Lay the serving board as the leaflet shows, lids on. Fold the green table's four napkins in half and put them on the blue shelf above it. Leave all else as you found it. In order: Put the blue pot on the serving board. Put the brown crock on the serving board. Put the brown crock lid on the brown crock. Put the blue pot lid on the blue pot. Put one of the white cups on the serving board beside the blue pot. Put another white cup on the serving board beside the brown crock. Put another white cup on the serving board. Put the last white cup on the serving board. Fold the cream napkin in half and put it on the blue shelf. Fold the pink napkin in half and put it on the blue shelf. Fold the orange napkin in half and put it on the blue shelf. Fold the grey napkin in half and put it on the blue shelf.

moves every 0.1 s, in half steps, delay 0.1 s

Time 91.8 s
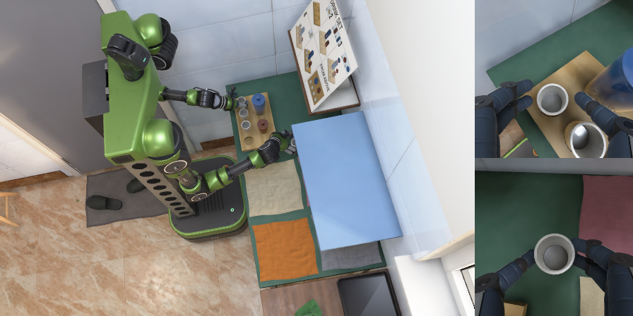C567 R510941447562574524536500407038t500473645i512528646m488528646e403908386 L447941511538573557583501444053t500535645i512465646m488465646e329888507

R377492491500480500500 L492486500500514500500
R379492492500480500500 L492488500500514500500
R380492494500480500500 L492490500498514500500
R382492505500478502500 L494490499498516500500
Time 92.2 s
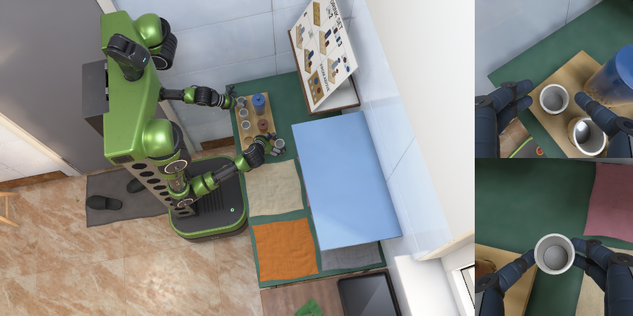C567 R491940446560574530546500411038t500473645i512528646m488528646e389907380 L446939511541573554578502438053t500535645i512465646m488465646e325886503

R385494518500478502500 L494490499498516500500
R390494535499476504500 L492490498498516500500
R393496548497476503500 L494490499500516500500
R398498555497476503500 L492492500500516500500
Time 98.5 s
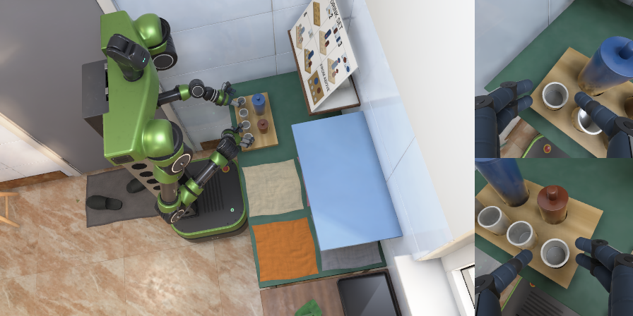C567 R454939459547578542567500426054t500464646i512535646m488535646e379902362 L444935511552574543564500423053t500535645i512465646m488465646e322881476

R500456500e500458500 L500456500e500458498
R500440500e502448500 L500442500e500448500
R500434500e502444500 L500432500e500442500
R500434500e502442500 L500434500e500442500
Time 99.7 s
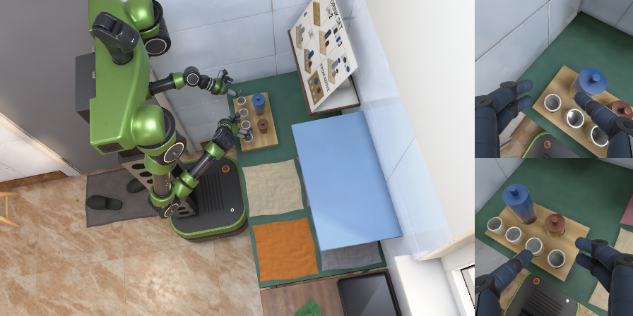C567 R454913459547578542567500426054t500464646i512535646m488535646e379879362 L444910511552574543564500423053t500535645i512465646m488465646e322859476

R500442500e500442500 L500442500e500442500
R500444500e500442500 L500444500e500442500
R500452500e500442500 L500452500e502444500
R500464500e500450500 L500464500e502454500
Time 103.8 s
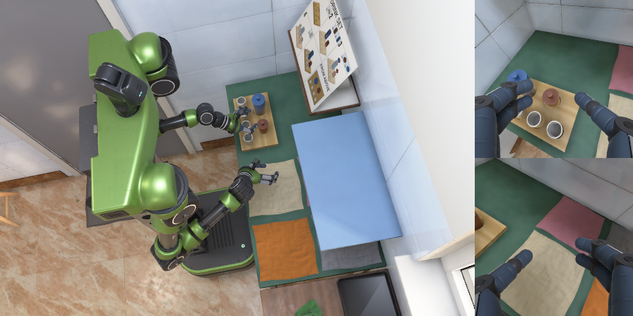C567 R484902397565565538566475429054t500464646i512535646m488535646e392864310 L465898459561562549547522414053t500535645i512465646m488465646e340847425

R558498449479492458500 L535502500541536501500
R554500451476490460500 L535502498541536501500
R550500452474488459500 L538502496541536501500
R545500453474488461500 L536504494540536503500
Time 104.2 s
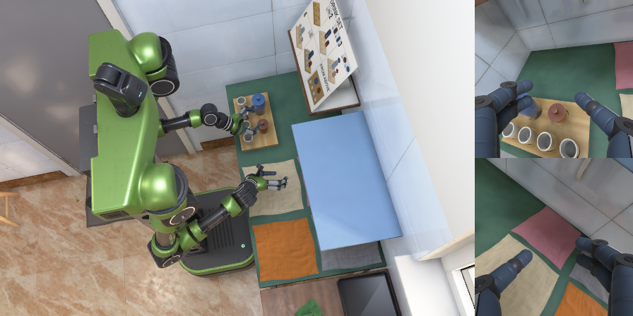C567 R493901390577553535562454436054t500464646i512535646m488535646e389864312 L471898460570551549530541414053t500535645i512465646m488465646e343850427

R541500456471486463500t500501499 L537502492541538501500
R536500457471486465500t500501500m500500501 L535502489539538500500
R533502460470484467500 L534504485539538500500
R529502461470484467500m500499500 L534504483539538500500
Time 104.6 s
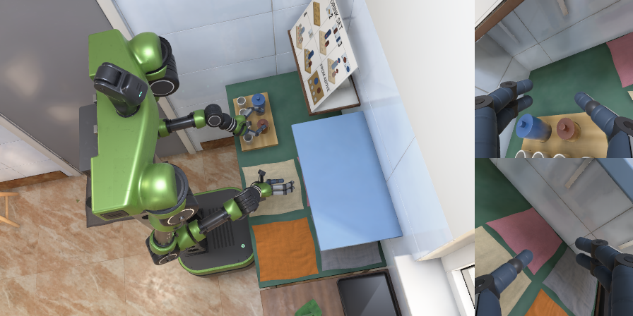C567 R500901383584542535555433449054t500464645i512535646m488536647e387863315 L477899458579542544513559420053t500535645i512465646m488465646e347853429

R524504464470482469500 L535504481538538502500
R521504468468480470500 L533506479538538502500
R519506471467480472500 L534506477538540502500
R514508474467478474500 L530508476539540500500
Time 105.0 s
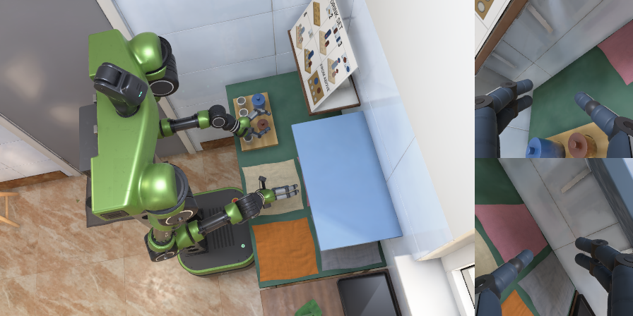C567 R504901378586534537547418466053t500465646i512535646m488534647e385863317 L483899455587534535498574433053t500535645i512465646m488465646e350855432

R511510476467478474500 L530508474537540500500
R509512479466476476500 L527510471537540500500
R506512483466474476500i500499500 L527510469536540502500m500501500
R505514487466474478500 L525512469536540502500
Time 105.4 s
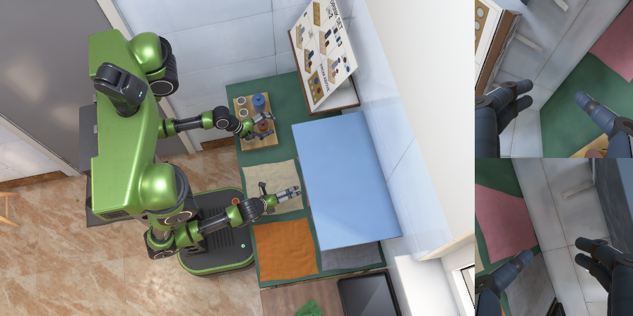C567 R506903374586529542537408487053t500465646i512535646m488534647e384863319 L487900451593529522485586451053t500535645i512465646m488465646e353857433

R502514490466472480500 L523512468536540502500
R500518492465472482500 L522514466536542502500
R497518495467472484500 L520514466534542502500
R495520497467470484500 L518516465534542502500
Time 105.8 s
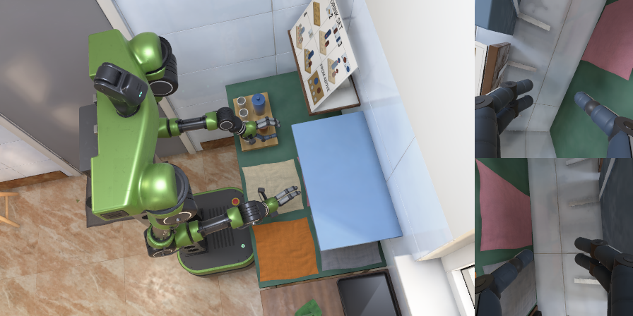C567 R506905373582528550528404509053t500465646i512534646m488534647e384863321 L491902445596527507476593473053t500535645i512465646m488466646e357859435

R494520499467470484500 L515516462534542502500
R492522500466468486500 L513518462534542502500
R491524504468468487500 L511518461535542500500
R489524506468468489500 L510520463535542500500
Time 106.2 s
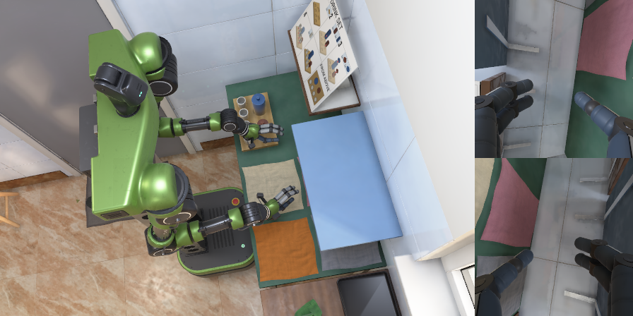C567 R505908373576531557517406529053t500465646i512534646m488534647e384863322 L494905439596528491472596497053t500535645i512465646m488466646e360861437

R488526508468466489500 L508522465534542502500
R488524508468466489500 L506522464534542502500
R486526507468466489500 L502524464534544502500
R486526509470466489500 L502524464534544502500i500501500
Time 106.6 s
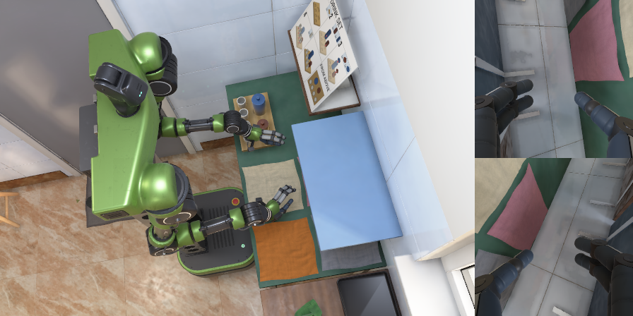C567 R503912374567537565504412547053t500465646i512534646m488534647e385864322 L495908433592531475474594521053t500535645i512465646m488466646e363863439

R484528509469464491500 L500524465533544501500
R483528511469464491500 L497524467533542501500
R485526511471466492500 L495526468531540501500
R488520508479474495500 L495520476524530501500
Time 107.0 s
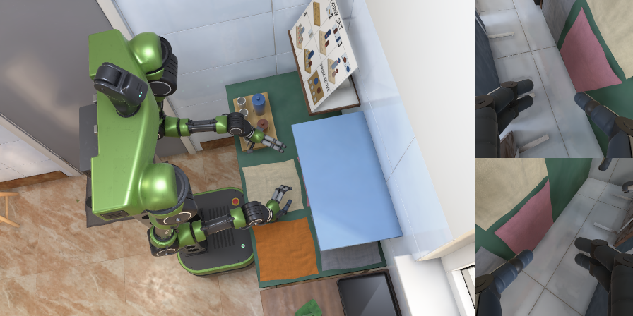C567 R501917376556545569489421560053t500465646i512534646m488534647e386864322 L495912428584538461480588542052t500535645i512466646m488466646e366864440

hold
R496504501
hold
hold
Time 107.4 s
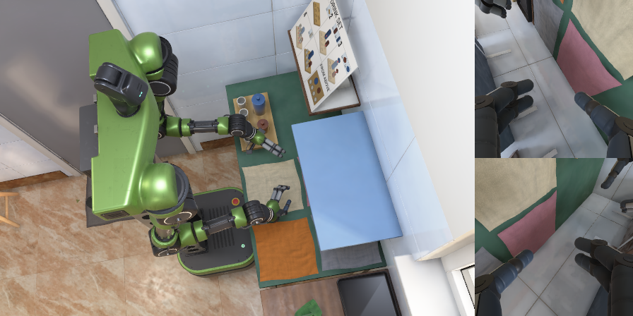C567 R499919376551549571483425564053t500465646i512534646m488534647e387864321 L494914425579542455485584551052t500535645i512466646m488466646e367864441

hold
L500498500
R498500500498498498500 L500500498500502498500
R493508503493490496500 L498506489509514498500
R487516503483480494500t500501500 L494514480518526500500
R484524507477470495500m500499500 L492522474527536500500
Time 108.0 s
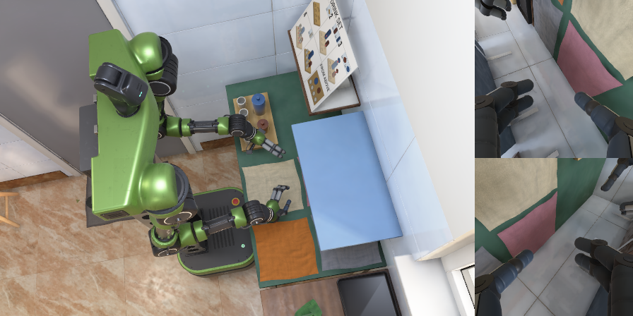C567 R499920377549550571480427565053t500465646i512534646m488534647e387864321 L494915425578542454487583553052t500535645i512466646m488466646e367865441

R482526508473466494500 L490526473531542501500
R482528508471464494500 L489528475533544501500
R482528508471462494500 L487528477533544501500
R482528508471462494500 L484530478533544501500t500499500
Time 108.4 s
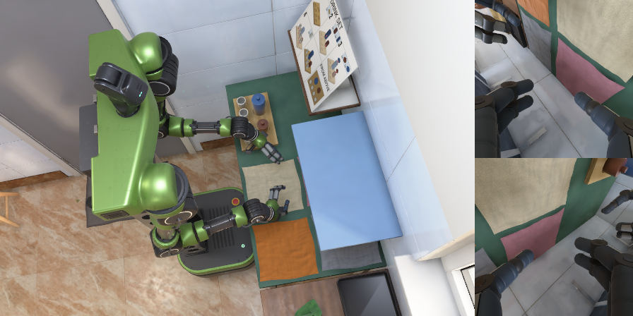C567 R496924378539559571466437570052t500465646i512534646m488534647e389865321 L493919420567550445500574567052t500535645i512466646m488466646e370865442

R482526506471462494500 L482530480533544501500
R480526506471462494500 L484530482533544499500
R481526504471462494500 L483528484533544499500
R483526504471462494500 L483528486533544501500
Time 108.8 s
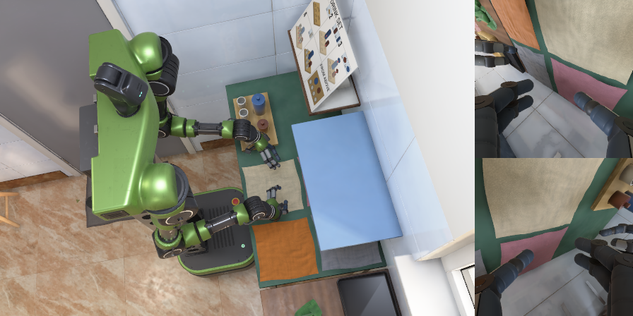C567 R493928379527568568450450570052t500465646i512534646m488534647e391866320 L490924417554560441517561577052t500535645i512466646m488466646e372866443

R483524504473462494500i500499500 L482528488533544501500
R485522505473462494500 L481528492533544501500
R485522503473462494500 L481528494533544501500
R485522501471462494500 L482528496533544501500
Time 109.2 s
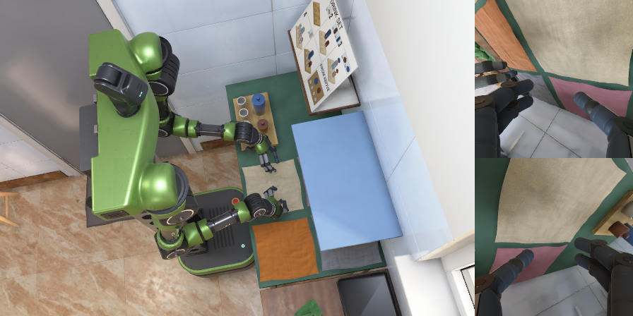C567 R490932379516577562434462565051t500465646i512534646m488534647e393866320 L487929415539571441535547581052t500535645i512466646m488466646e374867444

R485522501471462494500 L482528496534544502500
R485520501471462494500 L484526498533544499500
R487520501473462494500 L484524500533544499500
R490518500473462494500 L485524503533542499500
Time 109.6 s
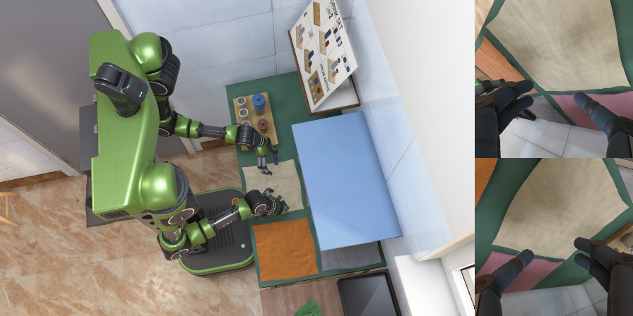C567 R488936379507586551421474555051t500465646i512534646m488534647e396867319 L484933415526581447554533578052t500535645i512466646m488466646e376867445

R490518498473462494500 L485522505534542502500
R490516498471462494500 L486522507534542502500
R492514498471462494500 L488520510533544501500
R494512499471462494500 L489518512533544501500
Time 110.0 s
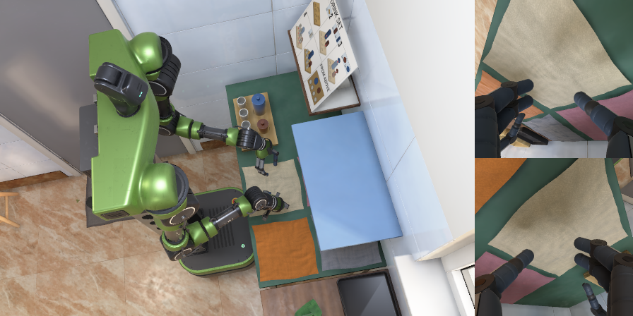C567 R486939379501592539410484541051t500465646i512534646m488534647e398867319 L482937416515590458570521568052t500535645i512466646m488466646e378868446

R494512499473462494500t500501500 L491518512533544501500
R495510497473462494500 L493516513535542500500
R497510497473462494500 L495514513535542500500
R498508498471462492500 L495512513535542500500
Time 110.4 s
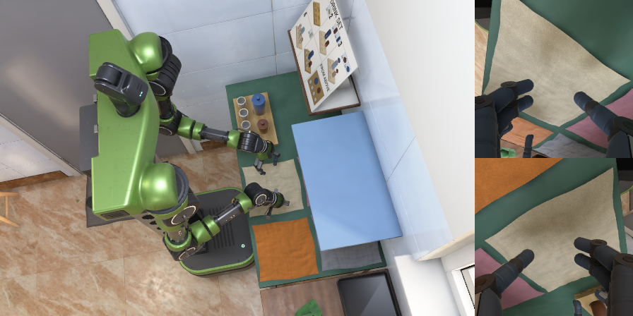C567 R486941378498597524403492524051t500466646i512534646m488534647e401868319 L480940418506596472584510553052t500535645i512466646m488466646e380868447

R500506498471462492500 L497510516533542501500
R500504498473464492500 L498508516533540501500
R502502498475468492500 L501506515529538500500
R500502498479474495500 L501504513525530499500
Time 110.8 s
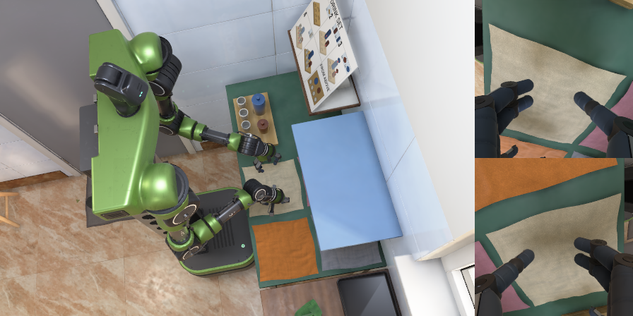C567 R486942377498600509400498505051t500466646i512534646m488534647e404869319 L480942421501599489594503534052t500535645i512466646m488466646e382869447

R500502500484480497500 L502502509518524500500
R500500500490488498500 L501502504512514501500
L500500502
hold
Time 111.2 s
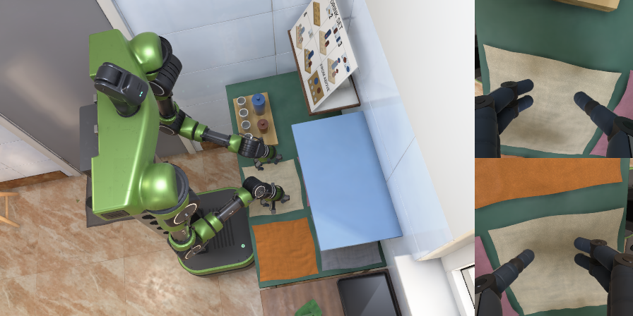C567 R486942377500600501400500495051t500466646i512534646m488534647e405869320 L480942423500600499597500523052t500535645i512466646m488466646e383869447

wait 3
R498500500
R496500499
hold
hold
R498498500
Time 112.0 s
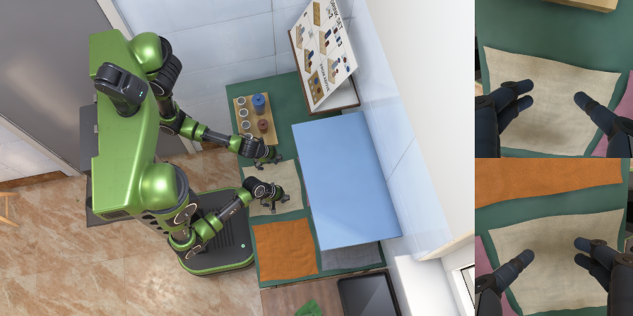C567 R486943377500600500400500494051t500466646i512534646m488534647e405869320 L480942423500600500598500522052t500535645i512466646m488466646e384869447

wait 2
R498508500 L498508500
R498518500 L498518500
R498532500 L498532500500502498500
R498542500500498500500 L498542498
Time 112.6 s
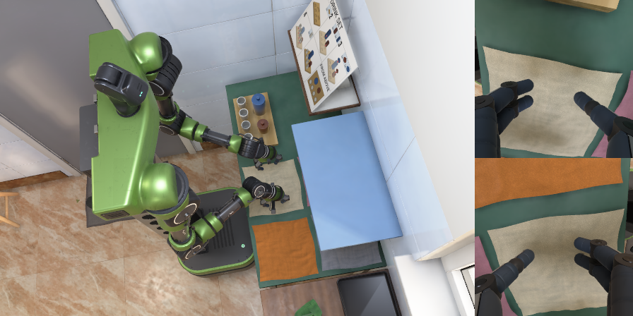C567 R486943377500600500400500494051t500466646i512534646m488534647e405869320 L480943423500600500598500522052t500535645i512466646m488466646e384869447

R498548498 L498550498
R498550498t500499500 L498552498
R497546497 L498546498
R496538499 L496538499
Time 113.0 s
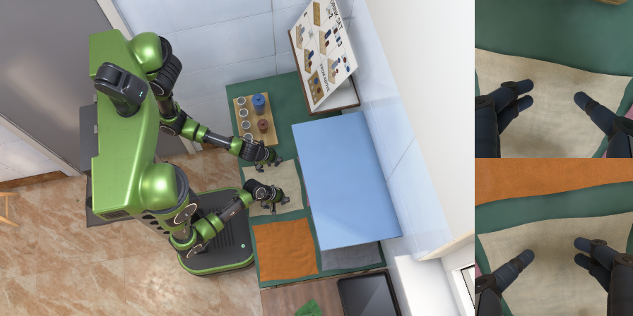C567 R486950377500600500400500493051t500466646i512534646m488534647e407869321 L480950422501600500598499521052t500535645i512466646m488466646e385869447

R496524499 L497524497
L498512500
hold
hold
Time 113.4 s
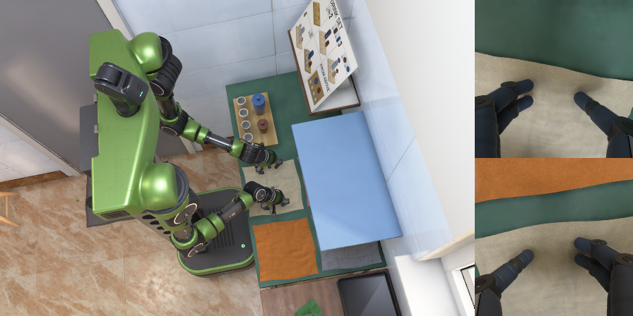C567 R486955377500600500400500493051t500465646i512534646m488534647e408869322 L480955422501600500598499521052t500535645i512466646m488466646e387869446

hold
R500500500 L498500500
R500504500 L498502500
R500506500 L498506500
R498506500 L498506500
R498506500 L500508500
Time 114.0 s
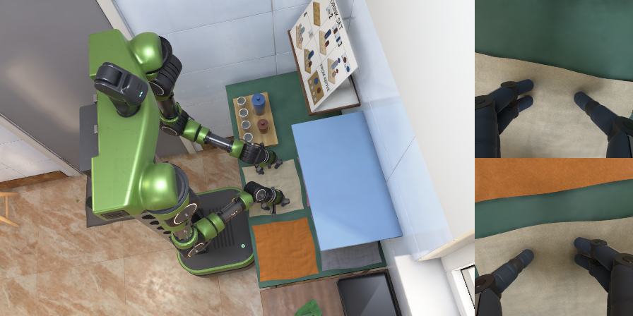C567 R486956377500600500400500493051t500465646i512534646m488534647e408869322 L480956422501600500598499521052t500535645i512466646m488466646e387869446

R498506500 L500506500
R498508500 L500508500
R498508500 L498508500
R498508500t500502500i500499500m500498500 L498508500t500498500i500502500m500502500
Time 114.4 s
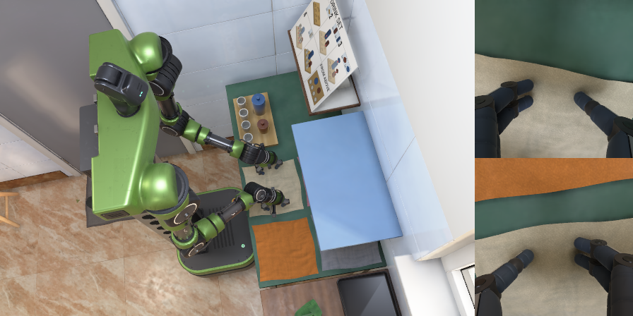C567 R486957377500600500400500493051t500465646i512534646m488534647e408870322 L480957422501600500598499521052t500535645i512466646m488466646e387870446

R498506500t500508498i500495499m500495499 L498508500t500492499i500506499m500506499
R498508500t500503499i500498500m500498500 L498508500t500497500i500502500m500502500
R500508500t500508498i500494499m500493499 L498506500t500491498i500508499m500508499
Rt500500501i500500501m500499501 L500504500t500500501i500500501m500500501
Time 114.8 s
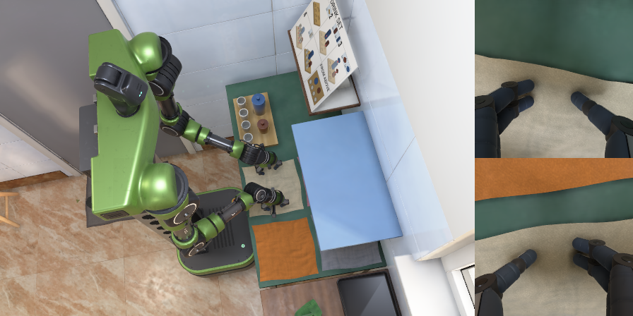C567 R485958377500600500400500493044t500470644i512531646m488532646e408870322 L480958422500600500598500521046t500530644i512467646m488467646e388870446

Rt500504500i500497500m500496500 Lt500494499i500505500m500505500
R502504500t500496501i500500501m500499501 Lt500504502i500501501m500501501
Ri500499501 Lt500504501i500502501m500502501
Rt500500501 Lt500500501i500501501m500501501
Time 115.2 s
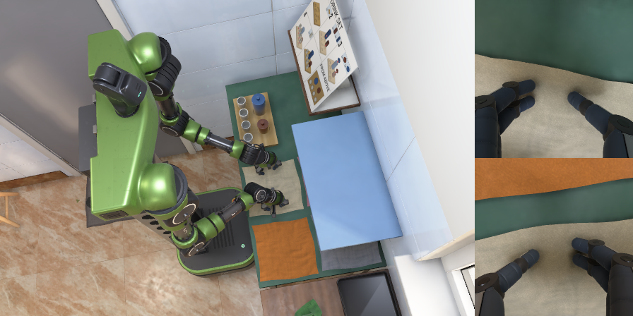C567 R485958377500600500400500493041t500473645i512531646m488531646e409870323 L480958422500600500598500521041t500526644i512468646m488468646e388870446

R500504500t500507499i500495500m500495500 Lt500494499i500505500m500505500
Rt500514497i500491498m500490498 Lt500488497i500508498m500509498
Rt500516495i500488497m500487497 L502504500t500488497i500510498m500510498
Rt500514496i500486497m500486497 Lt500489497i500512498m500512498
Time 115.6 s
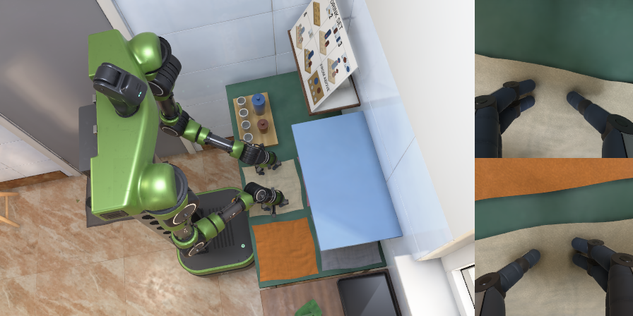C567 R485958377499600500400499493036t500477644i512530646m488530646e408870323 L480958422500600500598500521037t500523644i512469646m488469646e388870446

Rt500490503i500501502m500501502 Lt500509502i500500501m500503501
Rt500487505i500504503m500505503 Lt500510503i500498502m500502501
R500502498t500488504i500505503 L500504500t500510503m500500502
R498506498t500495501i500505502m500505501 Lm500501501
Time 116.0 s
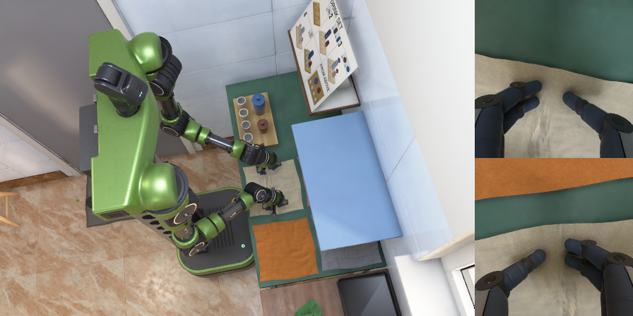C567 R486958377500600500400500493026t500479644i512522645m488521646e409870323 L480958422500600500598500521031t500523644i512476646m488474646e388870446

Rt500495501i500505502m500505501 Li500498501
Rt500497501i500504502m500504501 Lt500498499i500501500
R496506499 L498504500t500492498i500504499m500505499
Lt500488496i500508498m500509498
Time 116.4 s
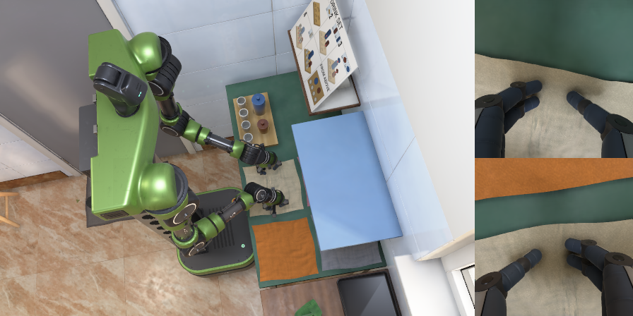C567 R486958377500600500400500493030t500476645i512522646m488524646e409870323 L480958422500600500598500521032t500525645i512477646m488474646e388870446

Rt500497501i500505502 Lt500489497i500508498m500509498
R498506498t500502499i500499500m500499500 Lt500486495i500513497m500515497
Rt500508498i500495499m500494499 Lt500508503i500496502m500500501
R498504498t500513496i500490498m500490498 L500504502m500496502
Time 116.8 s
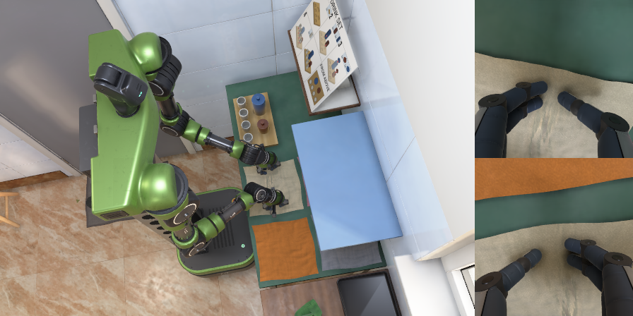C567 R486958377500600500400500493030t500476645i512522646m488524646e409870323 L480958422500600500598500521011t500512641i512485644m488482644e388870446

Rt500513496i500490497m500490497 Li500491503
Rt500495502i500501501m500501501 L498506502i500492503m500493503
R500504500i500506502 Lt500505502i500491503m500493503
R500500500m500507502 L500500500t500506502i500490503m500492503
